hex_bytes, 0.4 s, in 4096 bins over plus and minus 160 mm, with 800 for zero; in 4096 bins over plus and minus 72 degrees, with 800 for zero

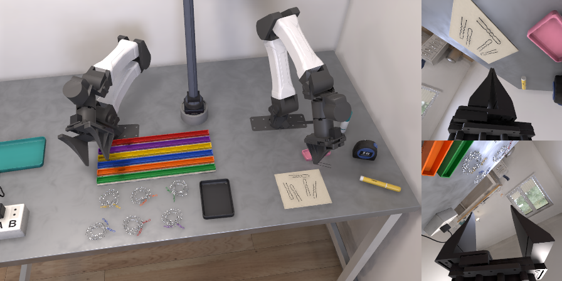R -339 932 713, 11 32 -94, 88 -48 -6, 75. L 321 973 738, 16 81 -56, 80 23 56, 1. Camera 1852, 0 76 64, 100 0 0

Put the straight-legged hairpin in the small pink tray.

8008008008008008000008AA9C771A7F978044EFEB
